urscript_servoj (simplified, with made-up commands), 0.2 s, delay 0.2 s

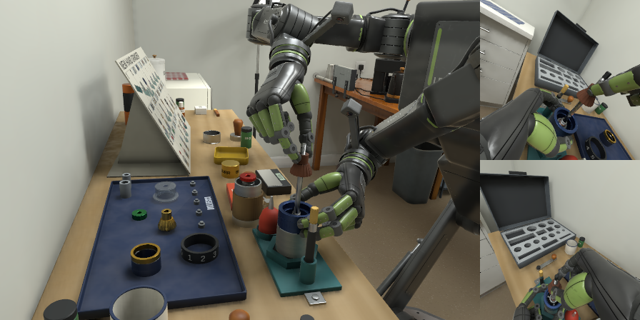R joints 94 33 -93 102 71 -47 75, 523 18 177, -11 48 -87, 98 22 0, 5, tips 15 32 123, 16 59 126, 6 45 63, -10 43 56, -22 42 51. L joints 90 -1 -127 102 31 -109 -143, 518 25 75, 90 -23 -37, -24 -97 0, 47, tips 15 -16 124, 24 -78 125, 7 -79 125, -10 -43 56, -22 -42 50. Torso joints 367. Base. Camera 859 405 350, -49 -80 -35, -86 51 3
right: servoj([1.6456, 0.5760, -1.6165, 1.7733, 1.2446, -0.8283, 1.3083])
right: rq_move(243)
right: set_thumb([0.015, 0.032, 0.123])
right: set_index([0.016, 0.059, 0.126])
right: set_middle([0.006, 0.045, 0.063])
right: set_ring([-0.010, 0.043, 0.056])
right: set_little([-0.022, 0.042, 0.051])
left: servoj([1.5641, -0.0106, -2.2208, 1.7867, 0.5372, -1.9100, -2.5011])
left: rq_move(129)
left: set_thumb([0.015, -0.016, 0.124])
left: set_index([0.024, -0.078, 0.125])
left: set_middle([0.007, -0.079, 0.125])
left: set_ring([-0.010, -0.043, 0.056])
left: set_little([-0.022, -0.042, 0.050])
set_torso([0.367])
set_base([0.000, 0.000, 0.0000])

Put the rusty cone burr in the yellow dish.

right: servoj([1.7686, 0.6607, -1.5357, 1.7989, 1.4472, -0.9382, 1.1963])
right: rq_move(255)
right: set_thumb([0.016, 0.039, 0.121])
right: set_index([0.018, 0.048, 0.122])
right: set_ring([-0.011, 0.043, 0.055])
left: servoj([1.5621, -0.0115, -2.2223, 1.7826, 0.5364, -1.9067, -2.5007])
left: rq_move(168)
left: set_thumb([0.017, -0.047, 0.116])
left: set_index([0.023, -0.062, 0.122])
left: set_middle([0.006, -0.063, 0.122])
left: set_ring([-0.010, -0.043, 0.055])
left: set_little([-0.022, -0.042, 0.051])
set_base([0.000, 0.000, -0.0001])
